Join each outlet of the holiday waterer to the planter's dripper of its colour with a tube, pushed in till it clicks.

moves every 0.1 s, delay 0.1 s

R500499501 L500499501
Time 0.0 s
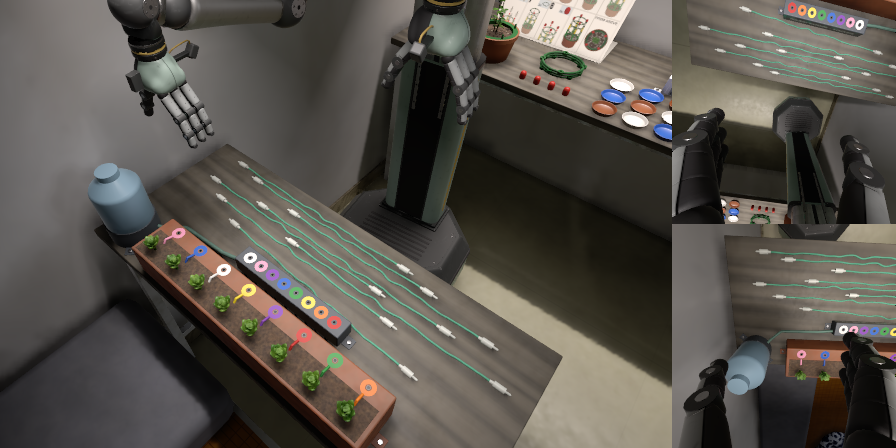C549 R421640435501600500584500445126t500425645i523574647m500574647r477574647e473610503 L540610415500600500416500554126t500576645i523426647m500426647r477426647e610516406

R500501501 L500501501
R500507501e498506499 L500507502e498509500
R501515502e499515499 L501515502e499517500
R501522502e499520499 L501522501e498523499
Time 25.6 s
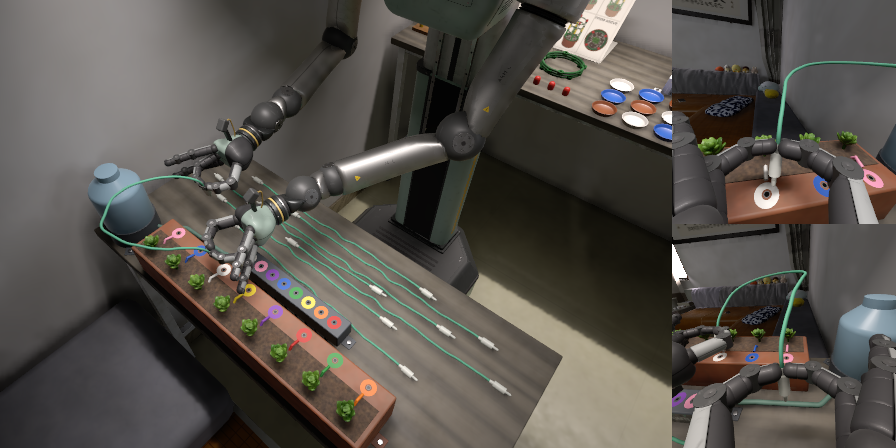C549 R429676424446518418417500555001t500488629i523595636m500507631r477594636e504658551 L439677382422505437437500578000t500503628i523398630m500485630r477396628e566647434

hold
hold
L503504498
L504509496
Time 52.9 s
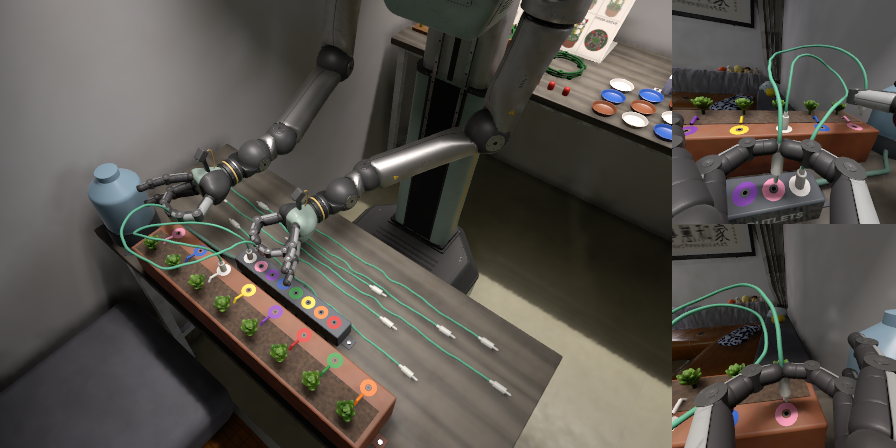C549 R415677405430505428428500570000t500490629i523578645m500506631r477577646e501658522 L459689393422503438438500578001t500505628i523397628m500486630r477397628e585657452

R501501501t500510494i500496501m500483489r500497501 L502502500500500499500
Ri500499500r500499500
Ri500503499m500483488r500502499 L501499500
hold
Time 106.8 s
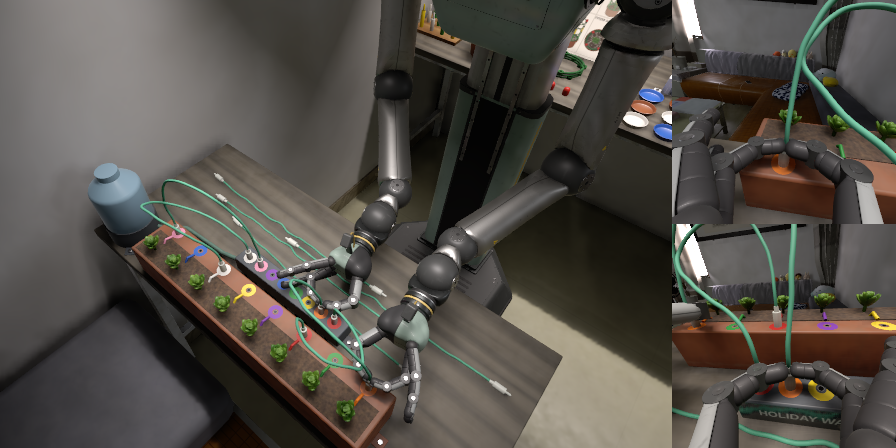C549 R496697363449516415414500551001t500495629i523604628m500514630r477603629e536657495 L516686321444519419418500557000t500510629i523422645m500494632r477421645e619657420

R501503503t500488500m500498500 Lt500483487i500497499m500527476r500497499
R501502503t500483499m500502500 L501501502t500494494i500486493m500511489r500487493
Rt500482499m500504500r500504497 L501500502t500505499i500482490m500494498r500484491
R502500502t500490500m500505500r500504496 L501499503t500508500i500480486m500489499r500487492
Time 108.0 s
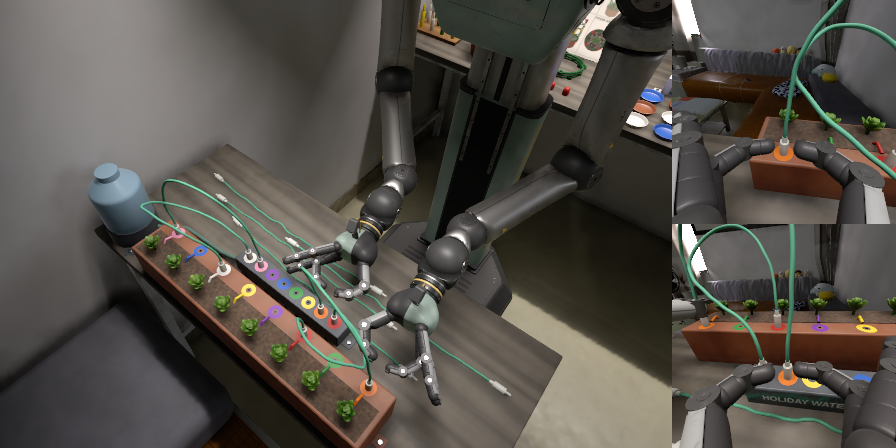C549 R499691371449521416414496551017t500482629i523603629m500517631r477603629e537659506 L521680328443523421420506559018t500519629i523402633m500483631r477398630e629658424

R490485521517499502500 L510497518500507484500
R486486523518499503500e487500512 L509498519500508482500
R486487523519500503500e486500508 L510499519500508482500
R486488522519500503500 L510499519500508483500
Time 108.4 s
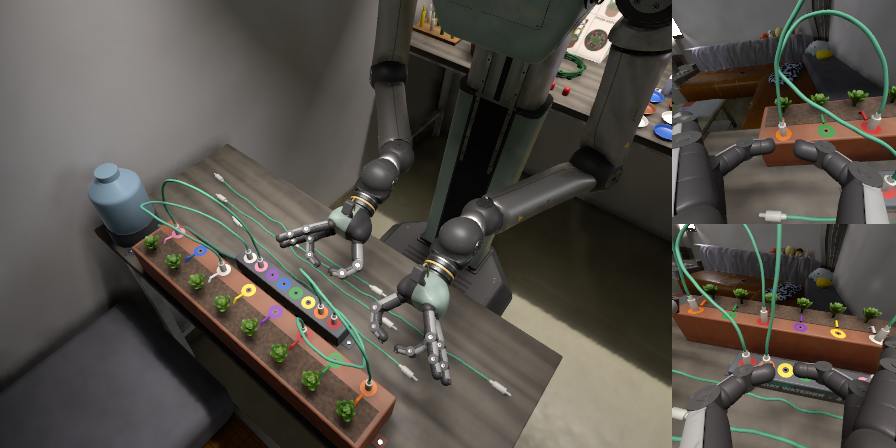C549 R494686380449539423414480547017t500482629i523603629m500517631r477603629e532659512 L526679336443537427430524567017t500519629i523402633m500483631r477398629e637658422

R486488522519499503500 L510499519500508483500
R485489523519499503500 L510499519500508482500
R484490524519498503500 L510500521500508482500
R482495526519496502500 L510501522501509483500e509496490
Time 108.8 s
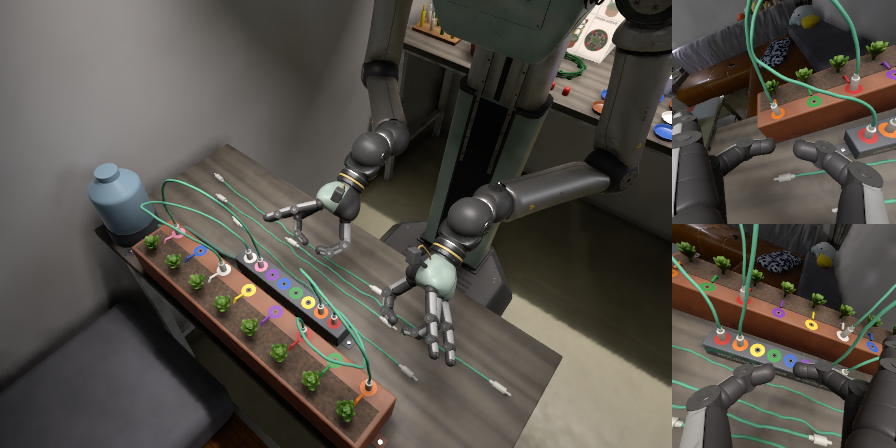C549 R488681388448555435415466539017t500482629i523603629m500517631r477603629e529659512 L529680343445550433445538574017t500519629i523402633m500483631r477398629e641657421

R479499528519495501500 L511503524501510483500
R477502529518494500500 L512503525501510483500
R476505529518493500500 L512505527501510484500
R475505530518492500500 L511505528501511484500
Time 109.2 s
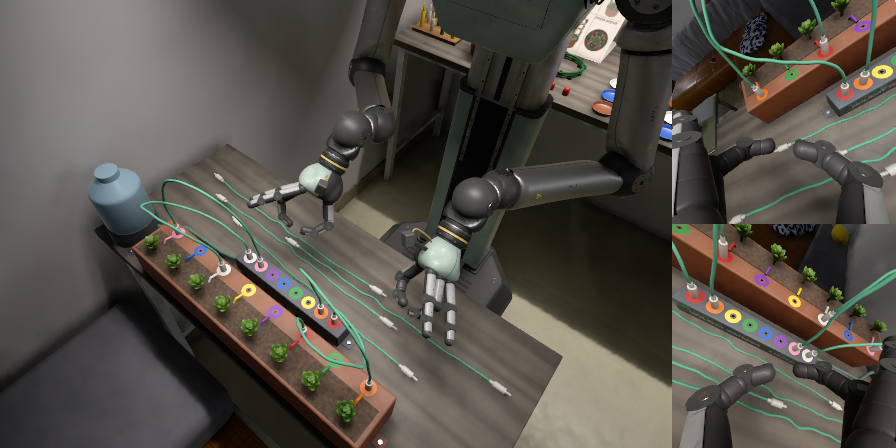C549 R478682402452572450413455519017t500482629i523603629m500517631r477603629e518657514 L535682355452566442470549582017t500519629i523402633m500483631r477398629e647655416

R475505530518491500500 L512506528501511484500
R476507530517491499500 L511506527502511485500
R474507531517491499500 L511508526503512485500
R474508533515490499500 L511510526505513486500
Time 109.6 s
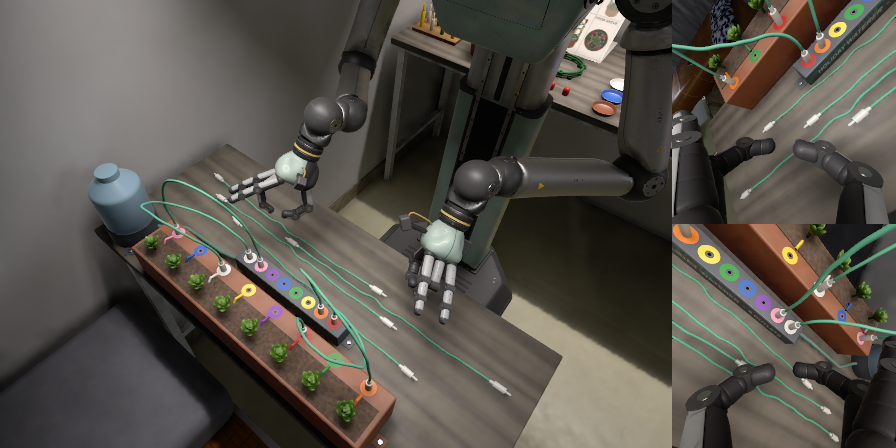C549 R467685415458584464412453494017t500482629i523603629m500517631r477603629e516656517 L540685367460578452496551586017t500519629i523402633m500483631r477398629e649653411

R473510537514488499500 L511512526506513486500
R473512541513487498500 L511513526506513486500
R472512542512486497500 L510513524505513487500
R471514543512485496500 L510514525506513487500
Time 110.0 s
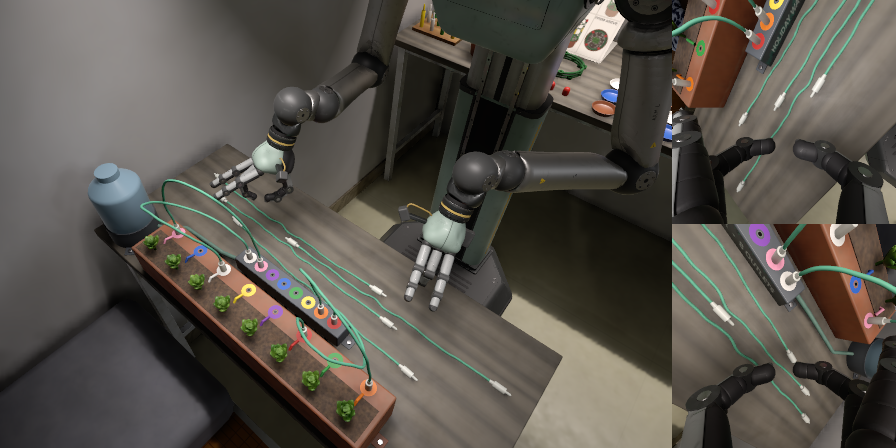C549 R457689429465590474414458472017t500482629i523603629m500517631r477603629e525658516 L544690376467587464520544588017t500518629i523402633m500483631r477398629e648655420

R472515542512485497500 L509514524506513487500
R474516539511485497500 L508515521506513487500
R479516533510485496500 L507515517505513488500
R486516524508486495500 L504516512505513490500
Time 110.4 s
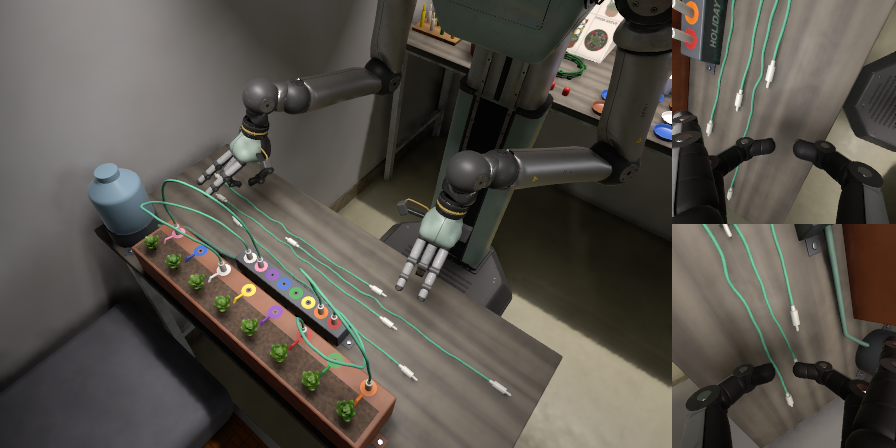C549 R444697448477596484422472444017t500482629i523603629m500517631r477603629e530659507 L549697388481596479547528584017t500518629i523402633m500483631r477398629e643658430

R493516515505488495500 L502516506505512492500
R498512508503492495500 L502512503503509494500
R500507503501495497500 L501507501501506496500
R501503501
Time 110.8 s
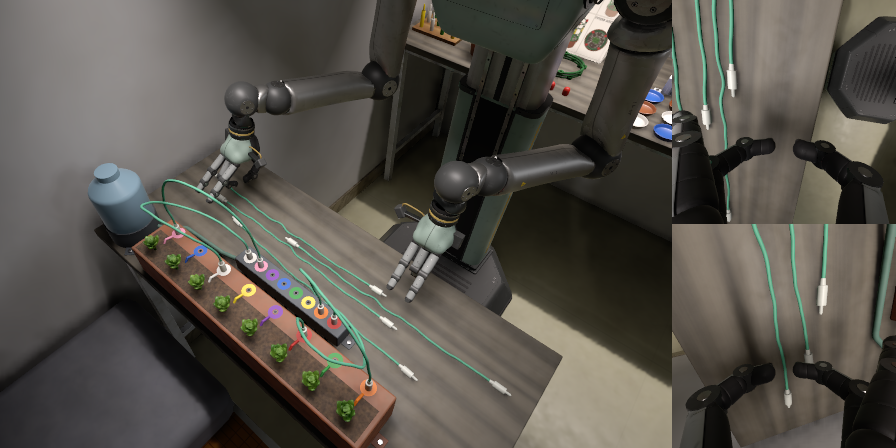C549 R441703454487598487431481430017t500482629i523603629m500517631r477603629e529658502 L549703390489599487562517576017t500518629i523402633m500484631r477398629e638659433

R502501500 L501500500
hold
hold
hold
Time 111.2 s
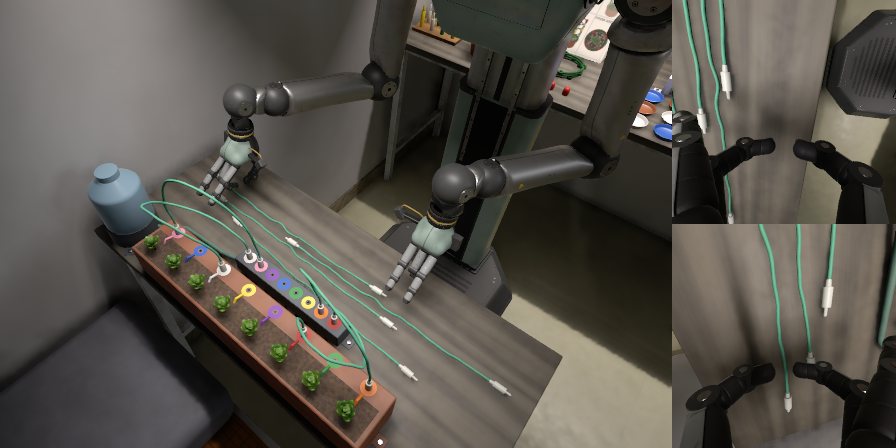C549 R442704454487598487431482430017t500482629i523603629m500517631r477603629e529658502 L549704390490599487563516576017t500518629i523402633m500483631r477398629e637659433

hold
L501500500
hold
L501500500
R501499500
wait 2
B500496500
B500483500
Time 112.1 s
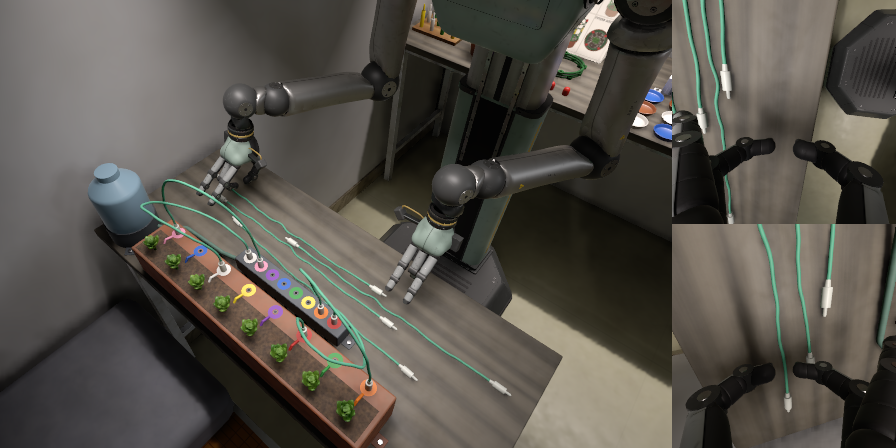C549 R442704454487598487431482430017t500482629i523603629m500517631r477603629e529658503 L549704390490599487563516576017t500518629i523402633m500483631r477398629e637659433

B500468501
B500459501
B499459500
B499470500
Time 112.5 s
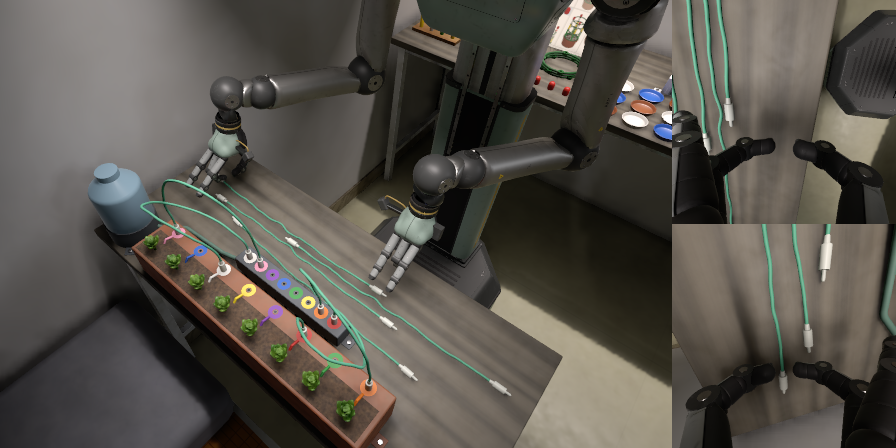C549 R429704464487598487431482430017t500482629i523603629m500517631r477603629e516658513 L537704401490599487563516576017t500518629i523402633m500484631r477398629e625659443

B500487500
L506500496501500501500
hold
hold
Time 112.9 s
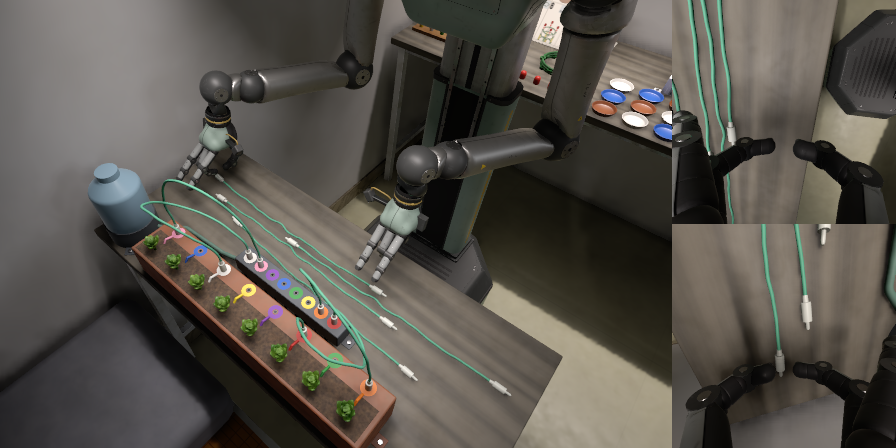C549 R428704465487598487432482429017t500482629i523603629m500517631r477603629e514658515 L536704401489599488563516576017t500518629i523402633m500484631r477398629e623659447

hold
hold
hold
hold
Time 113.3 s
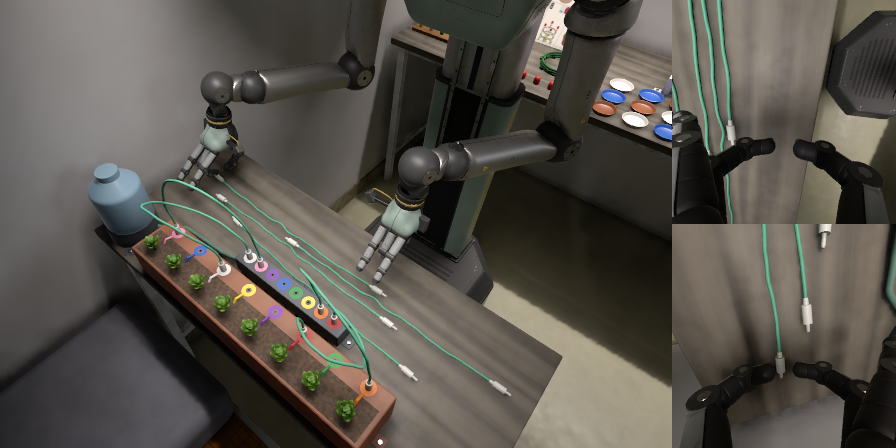C549 R427704466487598487431482430017t500482629i523603629m500517631r477603629e514658515 L535704402490599487563516576017t500518629i523402633m500483631r477398629e622659446

hold
hold
L499505501502499498500
L498511502505498496500
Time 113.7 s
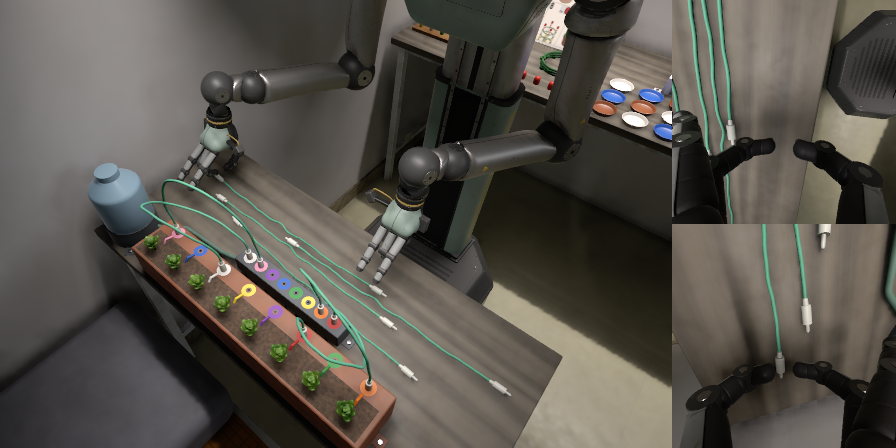C549 R427704466487598487431482430017t500482629i523603629m500517631r477603629e514658515 L535705402491599489563514576017t500518629i523402633m500484631r477398629e621659446

L497516502509498493500
L498519502511499491500
L502516505509500493500
L507509508505500496500
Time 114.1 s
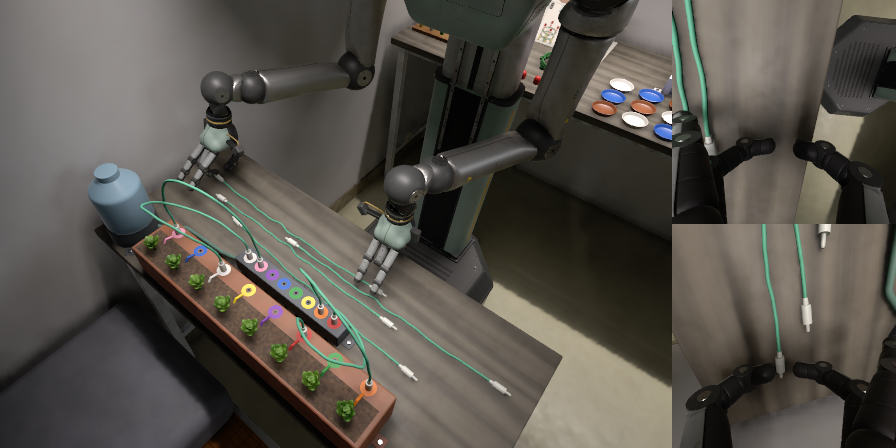C549 R427704466487598487431482430017t500482629i523603629m500517631r477603629e514658515 L534711403501600501562499578017t500518629i523402633m500483631r477398629e613659448

L509499509500500500500
L507491506496500503500i500497497
L495487491493499505500
L481487475493500506500i500498498
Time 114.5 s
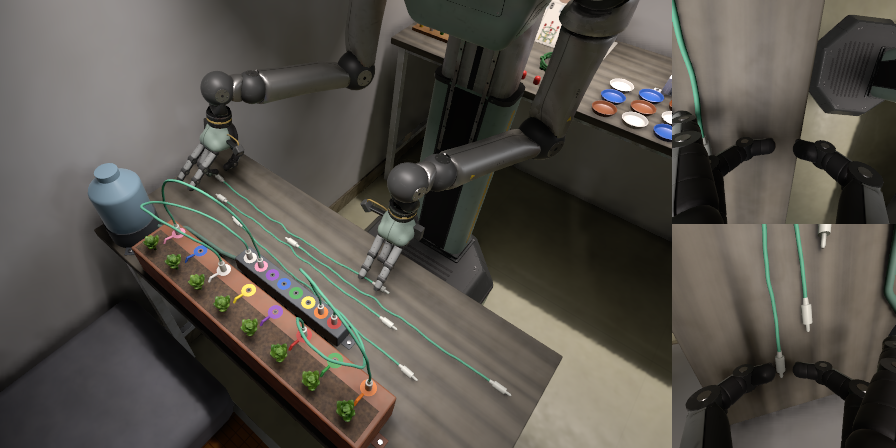C549 R427704466487598487431482430017t500482629i523603629m500517631r477603629e514658515 L535710404499600498562503579017t500519629i523402633m500484631r477397629e615659448

L472490463494500505500i500498498
L469493461495500504500
L477496470497500503500i500498498
L486499482498500502500i500497497
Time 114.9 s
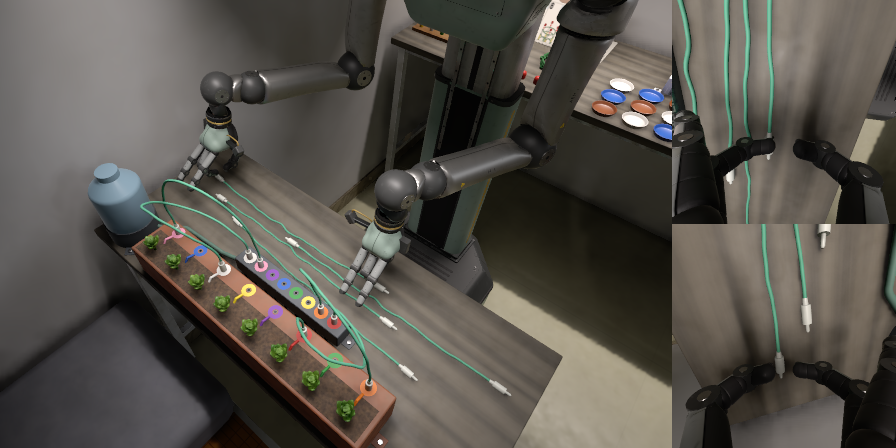C549 R427704466487598487431482430017t500482629i523603629m500517631r477603629e514658515 L524707390493599491562511578017t500519629i523404635m500484631r477397629e607659441

L495500492
L500500498499500501500
Li500495496
L501499500
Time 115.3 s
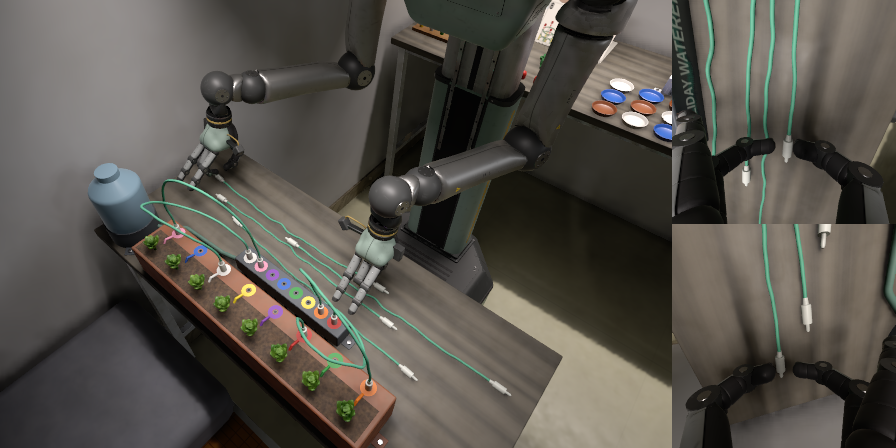C549 R427704466487598487431482430017t500482629i523603629m500517631r477603629e514658515 L522707387492599490561513578017t500519629i523405635m500484631r477397629e604658439

hold
Li500496497
R500508500501500499500 L502506500i500496496
R499523500503500497500 L504516499500499500500i500497497
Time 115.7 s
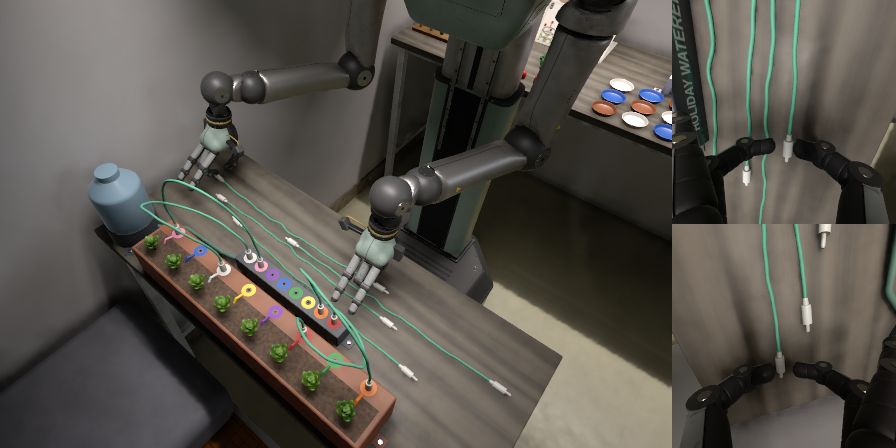C549 R427706466488598488431483429017t500482629i523603629m500517631r477603629e514658515 L522708387492599490561513578017t500519629i523400631m500484631r477397629e604658439

R499528500503501497500 L505520499
R499521501 L503515500
R500510500 L501508501
R502504500 L501504501
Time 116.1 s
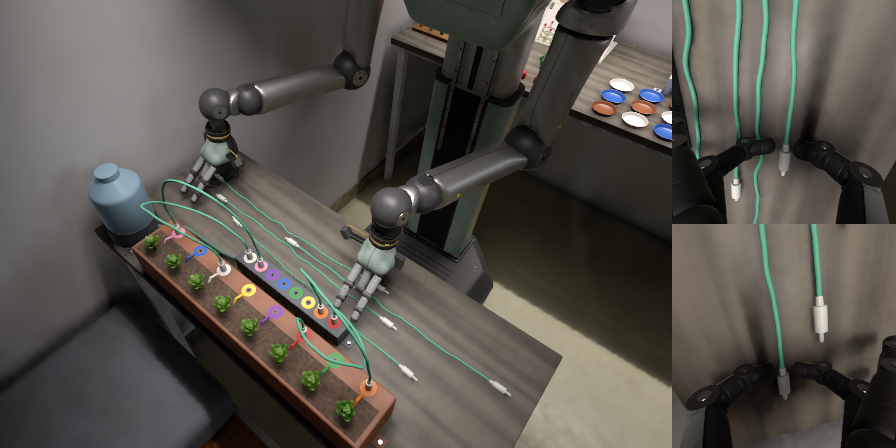C549 R427714466490599490430486430016t500483628i523603629m500517631r477603629e511658514 L523714386492599490561513578016t500517627i523398629m500484631r477397629e604658440

R501503500 Lt500501502
Rt500498502
Lt500502503
Rt500501502m500496500 Lt500499502m500503500
Rt500503502m500495500 Lt500497502m500505500
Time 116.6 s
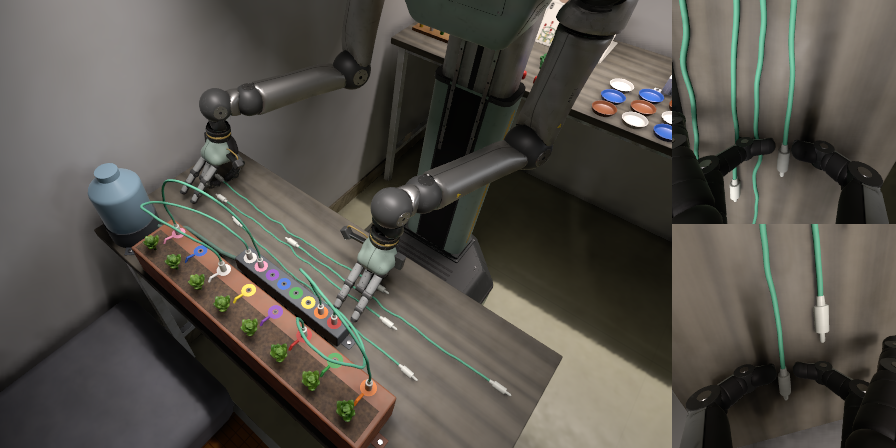C549 R427714466490599491430487430016t500483627i523603629m500517631r477603629e511658514 L523714386492599490561513578016t500517627i523397629m500484631r477397629e604658440

Rm500495500 Lm500505500
Rt500503502m500495500 Lt500497502m500505500
Rm500495500 Lt500498502m500505500
Rt500502502m500495500 Lt500498502m500505500
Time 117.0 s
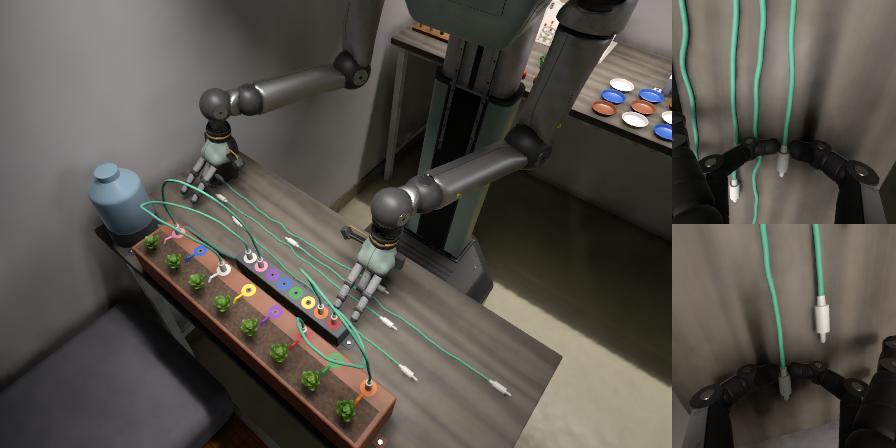C549 R427714466491599491430487430008t500486628i523603629m500512631r477603629e511658514 L523714386492599490561513578008t500514627i523397629m500488631r477397629e604658440

Rt500502501m500499499 Lt500498502m500502500
Rt500502499i500499501m500494496r500499501 Lt500499499i500501501m500506496r500501501
Rt500510494i500495504m500481487r500495504 Lt500491495i500505504m500519487r500505504
Rt500516489i500494505m500472477r500494505 Lt500484489i500506505m500528476r500506505
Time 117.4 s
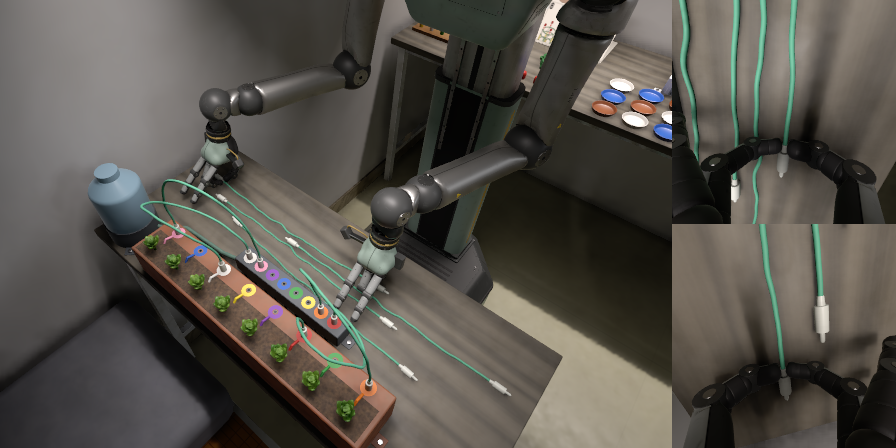C549 R427714466490599490430487430003t500488627i523602629m500509630r477603629e511658514 L523714386492599490561513578003t500512627i523398629m500491630r477398629e604658440

Rt500517488i500494505m500471475r500494505 Lt500483489i500506505m500529475r500506505
Rt500517489i500494505m500472476r500494505 Lt500483489i500506505r500506505
Ri500494505r500494505 Li500506505r500506505
Rt500517489i500493505m500472476r500493505 Li500507505r500507505
